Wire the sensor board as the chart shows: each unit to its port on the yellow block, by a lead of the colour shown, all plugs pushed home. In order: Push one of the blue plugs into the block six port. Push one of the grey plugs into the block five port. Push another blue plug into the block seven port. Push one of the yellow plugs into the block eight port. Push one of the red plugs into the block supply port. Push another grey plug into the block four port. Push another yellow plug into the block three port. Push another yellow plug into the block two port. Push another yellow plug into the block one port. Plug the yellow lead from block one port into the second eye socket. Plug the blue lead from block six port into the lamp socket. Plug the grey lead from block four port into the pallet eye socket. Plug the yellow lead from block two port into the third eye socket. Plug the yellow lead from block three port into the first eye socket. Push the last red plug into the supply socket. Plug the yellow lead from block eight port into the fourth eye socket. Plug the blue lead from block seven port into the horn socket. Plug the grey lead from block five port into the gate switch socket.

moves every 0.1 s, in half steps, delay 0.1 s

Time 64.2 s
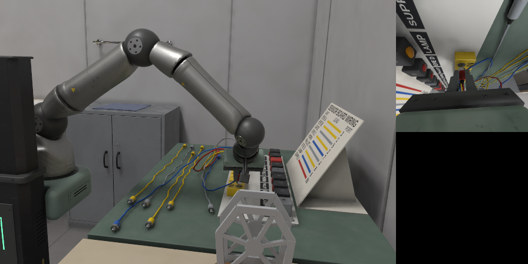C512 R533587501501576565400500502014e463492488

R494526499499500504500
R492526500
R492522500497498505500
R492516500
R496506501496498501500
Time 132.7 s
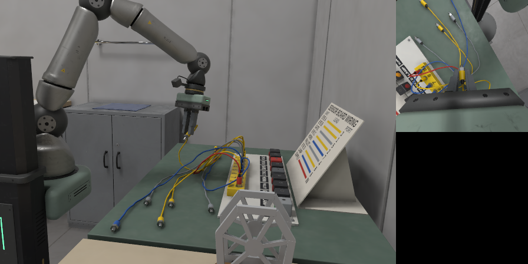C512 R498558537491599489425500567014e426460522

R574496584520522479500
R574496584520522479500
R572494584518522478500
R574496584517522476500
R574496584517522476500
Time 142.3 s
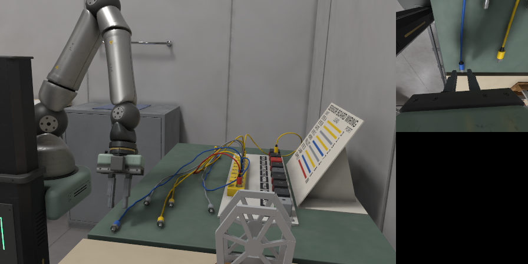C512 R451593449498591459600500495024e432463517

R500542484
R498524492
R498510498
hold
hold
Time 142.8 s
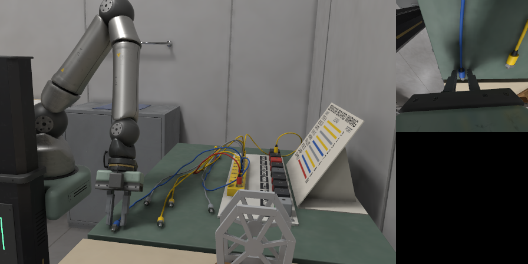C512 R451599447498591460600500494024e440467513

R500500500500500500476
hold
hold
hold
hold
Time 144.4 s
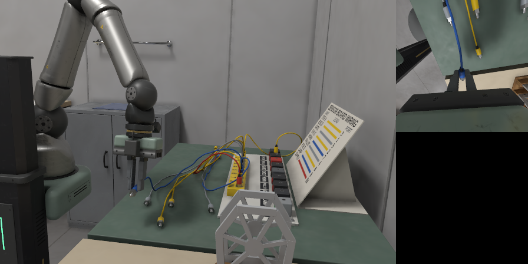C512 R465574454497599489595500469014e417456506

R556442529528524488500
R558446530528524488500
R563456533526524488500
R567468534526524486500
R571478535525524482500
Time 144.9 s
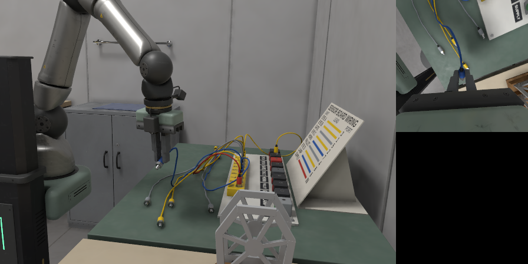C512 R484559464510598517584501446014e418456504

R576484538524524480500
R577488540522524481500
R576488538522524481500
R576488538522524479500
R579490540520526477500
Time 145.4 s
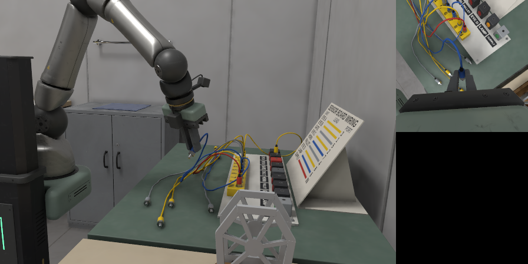C512 R503555474530590531571501430014e424458504

R579490540518526478500
R576490536517524476500
R577498532517524474500
R577508526517524474500
R580520517515526474500
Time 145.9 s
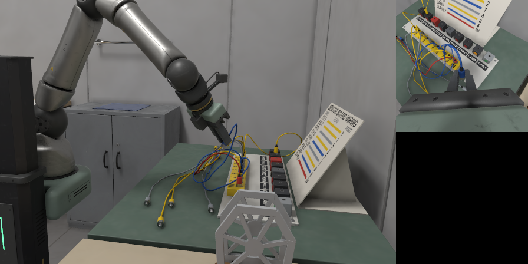C512 R524553484556574536553500415014e429461505

R580528509512526473500
R577534503510526473500
R575540498510526473500
R575544498508524474500
R573546498507522476500
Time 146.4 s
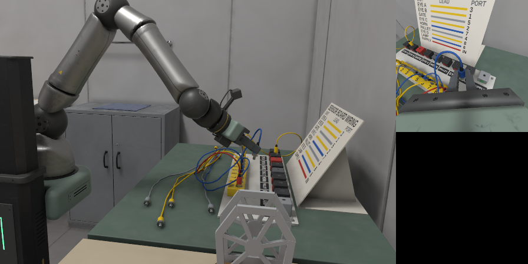C512 R546561486580553528532501405014e444470504

R566552502503518479500
R556556502503514485500
R541552499500508492500
R524544499499504496500
R512530499
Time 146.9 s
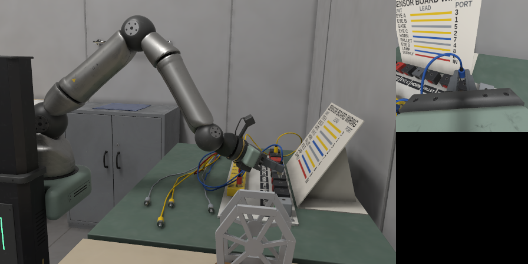C512 R562574486590540519520500402014e459484506

R504516501
R500508500
hold
hold
hold
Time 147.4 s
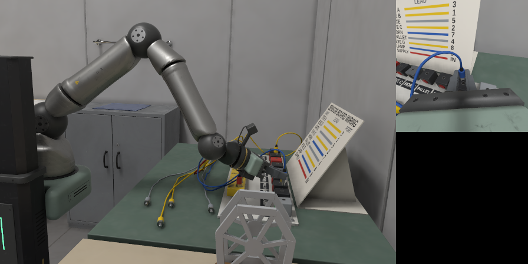C512 R563578486590540518520500402014e461486506

hold
R500510498
R498518498502500500500
R498520500
R500520500
R500524500
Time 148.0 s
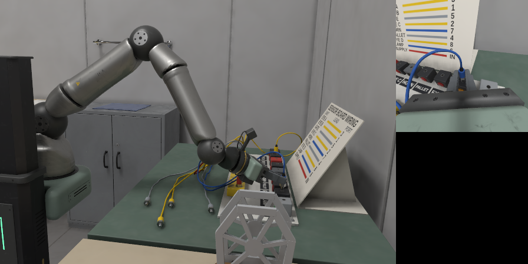C512 R563582486590539519520501402014e463488506

R498528500500500502500
R496532501499500504500
R496532501500500508500
R496526501
R496520501
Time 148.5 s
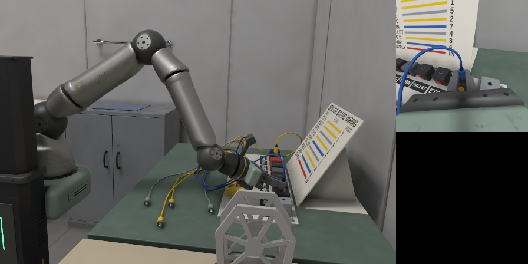C512 R563585486590538519520501402014e464491506

R498510500499500504500
R502498500498500502500
R502496500
R502496500500500500500
hold
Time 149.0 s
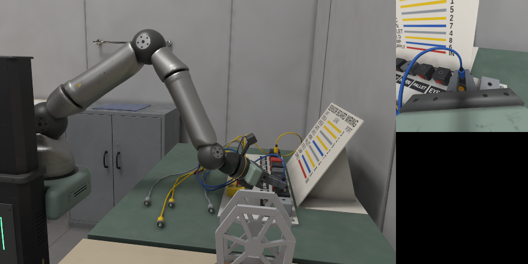C512 R563584486590540519520501402014e464490506

hold
hold
R500498500
R500500500500500500510
R500502500
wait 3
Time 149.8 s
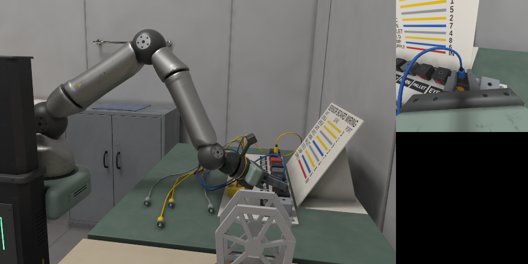C512 R563585486590540519520501402024e464490506

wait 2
R489496498
R479490497500498502500
R470480494500492502500
R468476495499484504500
R469472497499476504500
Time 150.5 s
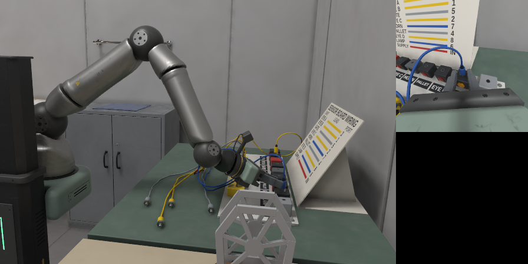C512 R558582485588541523524501403024e460485504

R473468500499470504500
R480468500499466504500
R484468502497462505500
R486470503497460505500
R485470505497462505500
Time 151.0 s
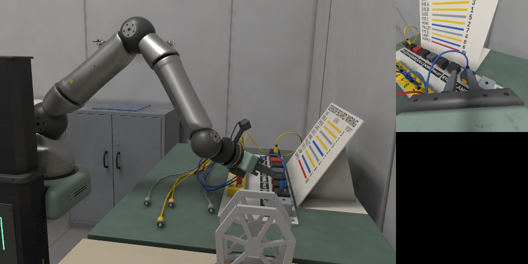C512 R552573485576545547553501415024e457483496

R484470503497462505500
R484468503498462502500
R484470502497462503500
R484470502497462503500
R486470503497462503500
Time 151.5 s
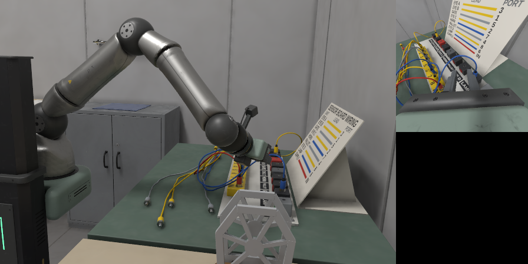C512 R547564486552550569580500439024e458485492

R486470503497462503500
R484470503497462503500
R482474504497462503500
R478480503496462501500
R477488505496462501500
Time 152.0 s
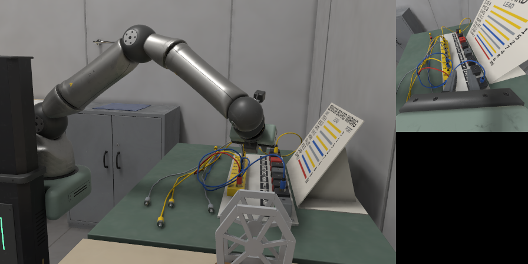C512 R542557487523554581596501472024e462491488

R473496506496462501500
R468502505496462501500
R466504505496462499500
R466508505496462499500
R464510506496462499500e507514494
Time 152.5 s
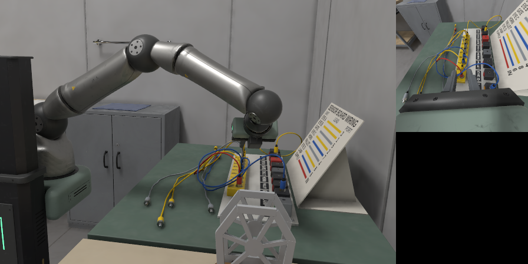C512 R533556488490558581599500511024e465496487

R464510506496462499500e501508485
R466506503496462499500e499506488
R466506503494462499500e504506501
R466508505496462499500
R464508506496462499500
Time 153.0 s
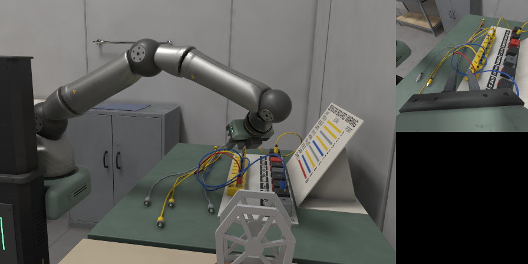C512 R524559489466561571590501543024e466498486

R464508504495462497500
R466508503495462497500
R466508503495462497500
R466508505497462497500
R464508506497462497500
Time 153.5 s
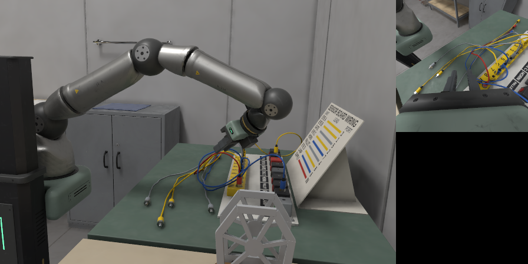C512 R514561490443565550566500575024e466496492

R466510503497462497500
R466508503497462497500
R466508503497462497500
R466506503497462497500
R468506503497462495500
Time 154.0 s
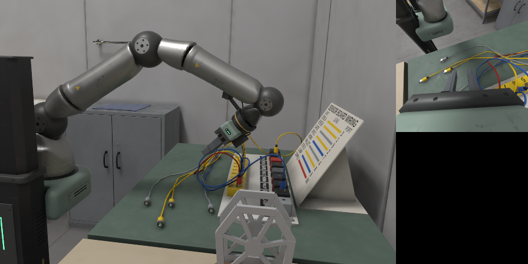C512 R505563491433568528539500592024e463490500

R468508503499462494500
R466508503499462496500
R467508501499462496500
R468506503499462494500
R468506503499462494500
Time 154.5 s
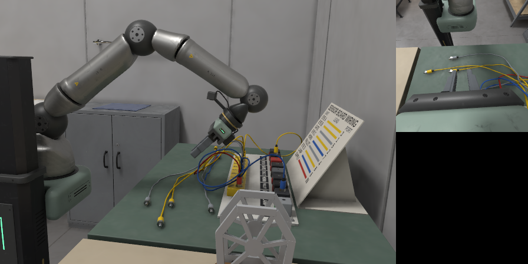C512 R495566492431572499499500600024e457481507

R468508503501462496500
R468508503501462496500
R468508503501464496500
R468506505501464496500
R468508503501462496500
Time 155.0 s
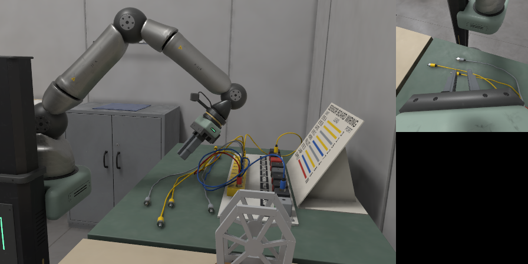C512 R486568493439575476464500593024e447473512

R468508503501462496500
R470508503503462495500
R472512502503462495500
R472514502503462495500
R475518499503462497500
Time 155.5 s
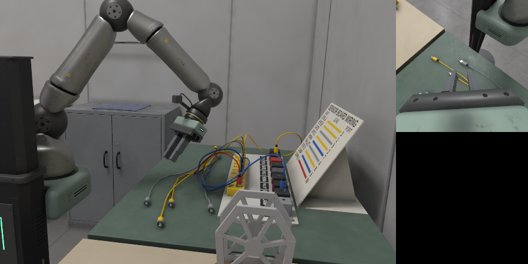C512 R477571494454579458433500574024e436465515

R477522499503464497500
R481526498503464497500
R481526496503462497500
R481526496505462497500
R479526498505462497500
